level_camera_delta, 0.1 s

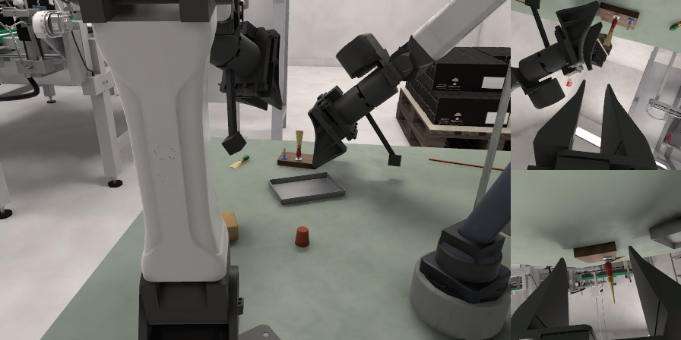R 133 327 773, -70 68 22, -30 1 -96, 75. L 24 188 662, 52 47 71, -84 17 51, 25. Camera 349, 0 42 91, 100 1 0

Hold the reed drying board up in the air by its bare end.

R494508504500500500500 L499500500501501502500
